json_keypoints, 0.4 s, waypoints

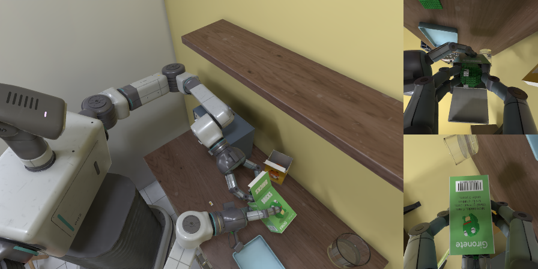R 714 33 123, 88 42 -21, -34 27 -90, 53, tips 0 -35 145, 12 35 147, -12 34 147. L 670 78 148, 69 -57 -46, 64 77 0, 36, tips 0 27 146, 12 -26 146, -12 -26 147. Camera 622 -216 761, -18 62 -77, 98 17 -10
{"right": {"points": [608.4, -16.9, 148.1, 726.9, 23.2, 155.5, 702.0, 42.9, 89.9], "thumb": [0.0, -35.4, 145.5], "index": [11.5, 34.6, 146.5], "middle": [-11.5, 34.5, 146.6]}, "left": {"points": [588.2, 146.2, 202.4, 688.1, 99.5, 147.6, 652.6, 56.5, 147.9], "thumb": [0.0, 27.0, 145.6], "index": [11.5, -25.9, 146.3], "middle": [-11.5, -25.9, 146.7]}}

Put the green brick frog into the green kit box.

{"right": {"points": [608.3, -16.8, 148.1, 724.3, 25.4, 148.8, 704.5, 41.0, 96.7], "thumb": [0.0, -26.9, 143.8], "index": [11.5, 27.2, 145.5], "middle": [-11.5, 27.1, 145.6]}, "left": {"points": [588.0, 146.3, 202.7, 689.7, 101.6, 147.9, 650.7, 54.5, 148.2], "thumb": [0.0, 30.2, 145.8], "index": [11.5, -29.2, 146.6], "middle": [-11.5, -29.2, 146.9]}}
